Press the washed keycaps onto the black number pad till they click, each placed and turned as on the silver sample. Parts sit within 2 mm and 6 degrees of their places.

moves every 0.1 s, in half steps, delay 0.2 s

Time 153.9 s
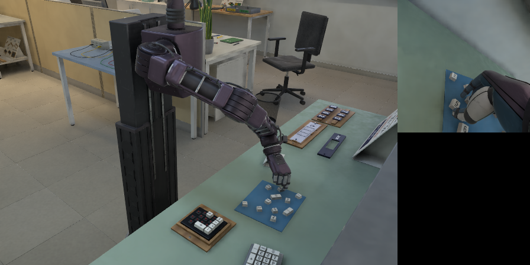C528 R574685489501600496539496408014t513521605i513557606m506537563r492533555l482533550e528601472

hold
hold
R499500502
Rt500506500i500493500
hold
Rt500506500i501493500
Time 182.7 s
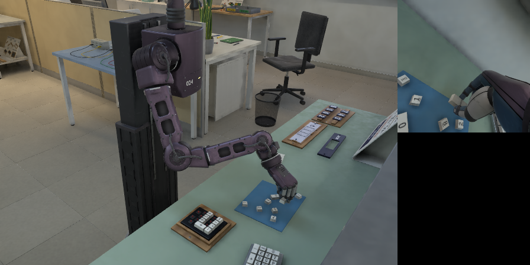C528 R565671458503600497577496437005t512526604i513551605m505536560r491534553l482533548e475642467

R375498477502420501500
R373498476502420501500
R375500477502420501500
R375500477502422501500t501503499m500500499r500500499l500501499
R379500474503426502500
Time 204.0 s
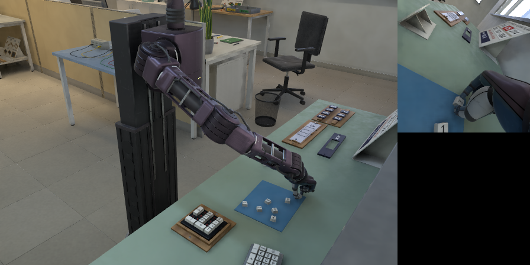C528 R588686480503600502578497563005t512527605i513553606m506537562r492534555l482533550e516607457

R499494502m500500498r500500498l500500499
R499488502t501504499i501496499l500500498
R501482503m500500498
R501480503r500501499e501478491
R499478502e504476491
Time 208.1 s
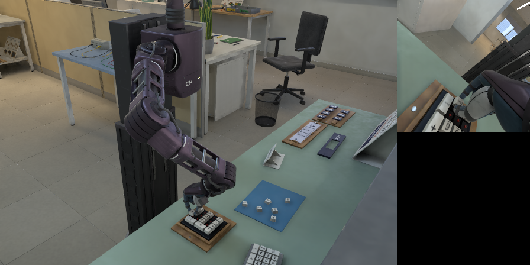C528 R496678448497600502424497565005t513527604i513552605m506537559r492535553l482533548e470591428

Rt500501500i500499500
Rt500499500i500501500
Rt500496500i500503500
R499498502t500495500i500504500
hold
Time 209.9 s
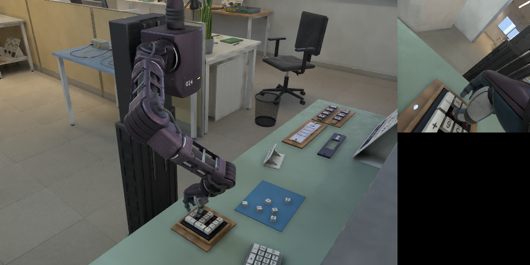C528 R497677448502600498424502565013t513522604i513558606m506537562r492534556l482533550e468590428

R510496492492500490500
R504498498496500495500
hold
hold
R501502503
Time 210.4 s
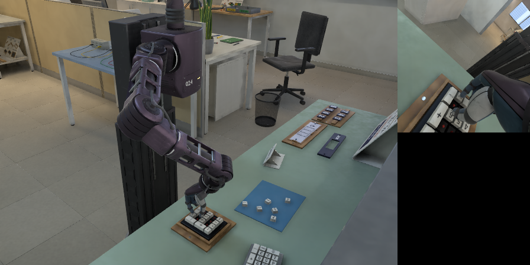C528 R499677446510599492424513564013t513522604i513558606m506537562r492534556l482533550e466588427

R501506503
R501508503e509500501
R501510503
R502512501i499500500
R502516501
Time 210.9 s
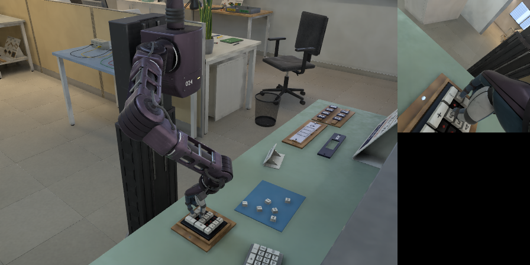C528 R499678446509599492424512564013t513522604i514557605m506537562r492534556l482533550e467588428

R503516499
Ri499502500
Ri499504501
Ri498505501
hold
R506508499i498505502
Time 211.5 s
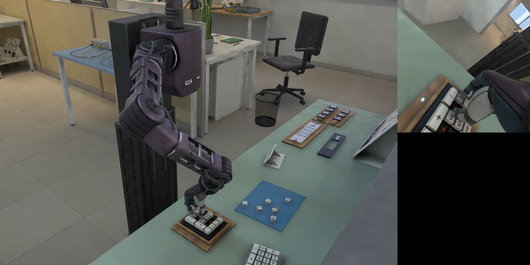C528 R498678446508599492424512564012t513522604i513555604m506537562r492534556l482533550e467589428

R506496499i498506502
R507482500500504500500
R509466504504510505500i499505501
R517458511507524507500i500499500
R524466515507542507500i501497499
R533478519508558505500
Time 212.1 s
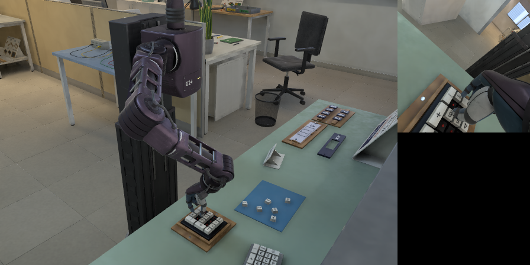C528 R501673447506600494429508570015t513522604i512561606m506537562r492534556l482533550e466587427

R538488522508568505500e500502500
R541494524511574505500e493504500
R544496524511578502500e486506500
R543498525509580501500e478506500
R541500524506578499500e474502500
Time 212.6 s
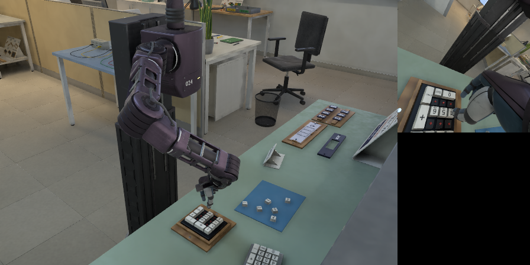C528 R509670451499600500473500596013t513521604i513558605m506537562r492534556l482533550e465587427

R540500526501578498500
R540500526499578497500
R542500527499578497500
R542500527498578499500e494486498
R537500524500568500500e509478497
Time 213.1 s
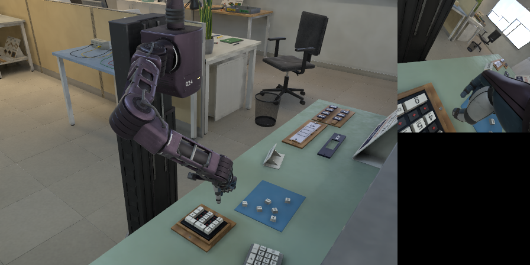C528 R520670457501600503540497592013t513521604i513558605m506537562r492534556l482533550e460587427

R528498520501552498500
R519500515499536497500
R515498510498530499500e527476498
R514498516501528498500e512496500
R516498520503532499500e481534504
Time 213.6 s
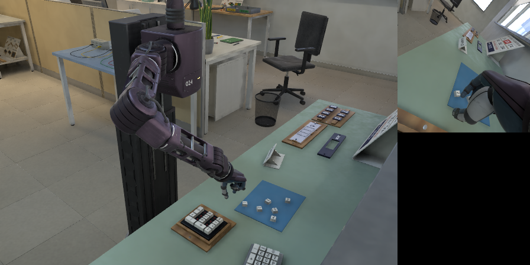C528 R527670461502600501577497563013t513521604i513558605m506537562r492534556l482533550e465581427

R522502521500544500500e456570510
R530502517497558501500
R535504515498566499500
R539508520498570499500
R536520521499566497500
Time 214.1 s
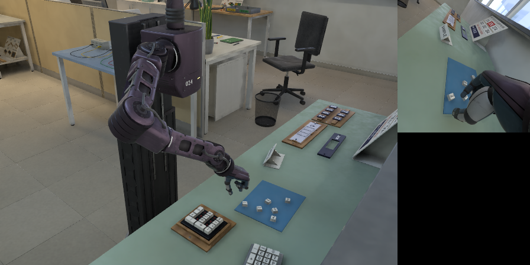C528 R532670465502600501595498531013t513521604i513558605m506537562r492534556l482533550e459596429

R531534518499556497500
R520542513498538499500
R509544508498518499500
R502532504
hold
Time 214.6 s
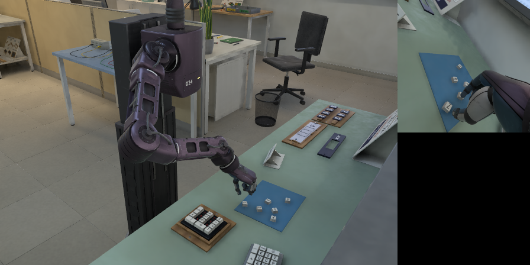C528 R540678469503600499599497486013t513521604i513558605m506537562r492534556l482533550e463611435

R500502500
hold
hold
R501512503
R502522504e508506503
R502526504
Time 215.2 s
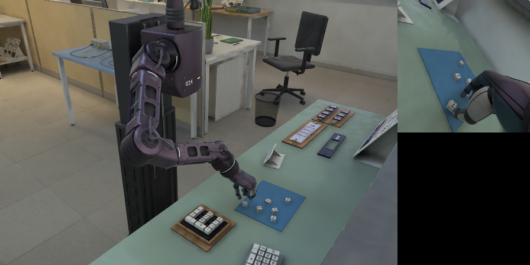C528 R540680468504600499599496486013t513521604i513558605m506537562r492534556l482533550e463613436

R501520503
R499514502
R501508503
R501504503
hold
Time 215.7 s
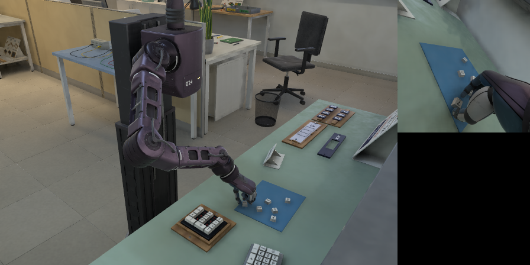C528 R540685469504600499599496486013t513521604i513558605m506537562r492534556l482533550e464615437

hold
Rt500504500i500496500
hold
Rt500504500i500496500
Rt500504500i500496500
Rt500504500i500496500
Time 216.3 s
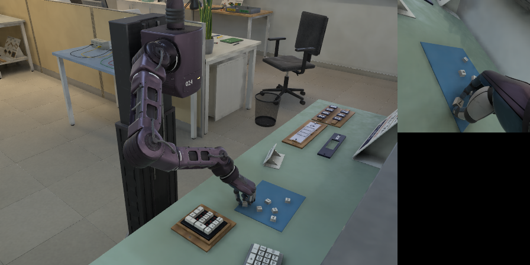C528 R540686469504600499599496486007t513526604i513553605m506537562r492534556l482533550e464615437

Rt500504500i501496500
Rt500502499i500498499
Ri500498499m500500498r500500498l500500499
R502498501l500500498
R502494501t500503499i500497499m500500497
R499486502r500501498
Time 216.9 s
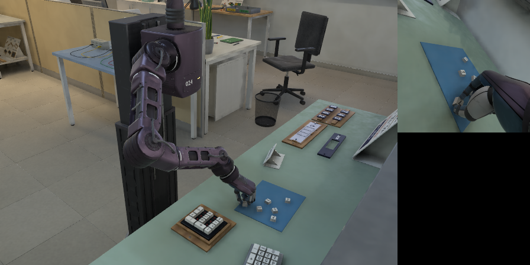C528 R540686469504600499599496486006t513526604i513552605m506537562r492534555l482533550e465615437

R499480502
R501478503
R502480501
R501484503
hold
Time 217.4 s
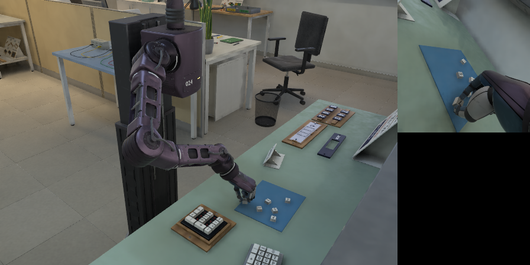C528 R540682469504600499599496486005t513527604i513552605m506537559r492534553l482533548e464613436

hold
hold
R500476500500496500500
R497456498500490500500
R491448492499472502500
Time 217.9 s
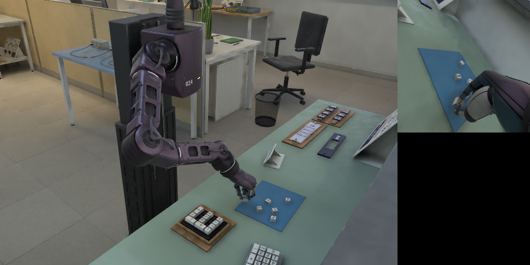C528 R540680469504600499599496486005t513527604i513552605m506537559r492534553l482533548e464612435

R483460489499454502500
R478472483502438501500
R476482482502430501500e498416473
R480490483500440500500
R487496487500454500500
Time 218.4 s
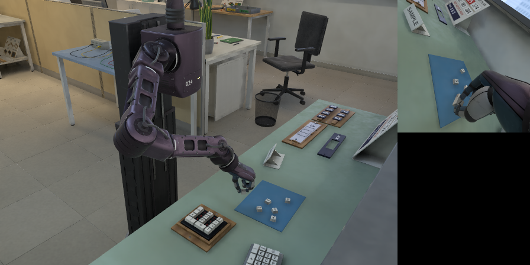C528 R535670466503600500596497527005t513527604i513552605m506537559r492534553l482533548e460596429

R488500492502464501500
R487498494502464501500e548436493
R489500488499468502500e545442496
R491498487497472501500e527462498
R493500493500474500500e496500500
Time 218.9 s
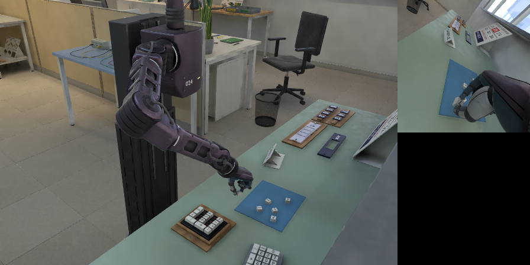C528 R532670463503600502583497556005t513527604i513552605m506537559r492534553l482533548e469581427

R491500499500474500500e474526500
R489500498502474501500e471530501
R489498495500474500500
R489498491500466500500
R483500486500446500500
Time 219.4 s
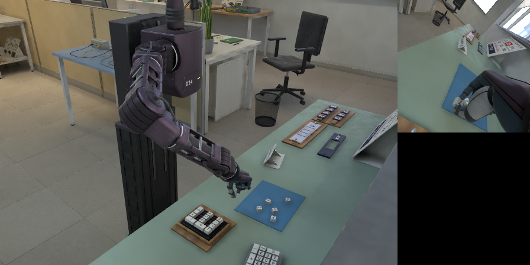C528 R530670461502600502568497573005t513527604i513552605m506537559r492534553l482533548e466585427

R476498482500430500500
R472498480500422500500
R472500477500422500500e531506503
R472500477499422502500e540504504
R474500478499422502500t501504500l500501499e544498505
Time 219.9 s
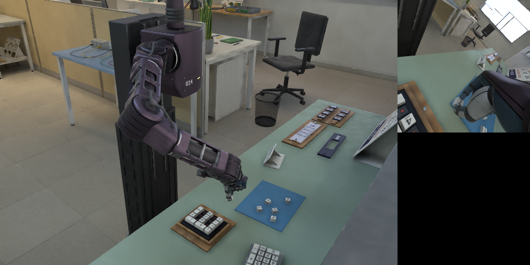C528 R524670456501600503523497597005t513527604i513552605m506537559r492534553l482533548e469589428

R472500480499422502500e546496506
R474502478499422502500e543492506
R474504478499424502500e541494507
R475508479497432501500e536492507
R478514483497440501500e533494507
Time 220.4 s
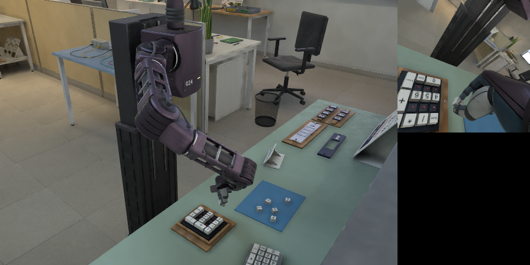C528 R517670451499600504458496591005t513527605i513552605m506537559r492534552l482534547e479588429

R484520488497454501500e531494508
R490528494499470502500e530502509
R495528497499486502500e521508509
hold
R499506502498498499500
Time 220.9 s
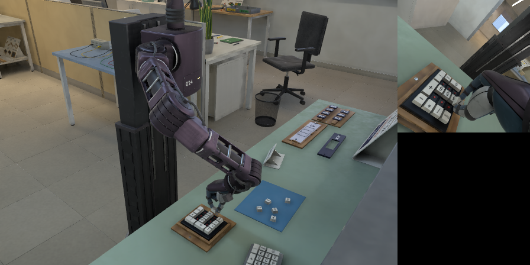C528 R513675447497600503426496567005t513527605i513552605m506537559r492534552l482534547e486588431

hold
hold
R499502502500496500500
R500508500500494500500
R502510501
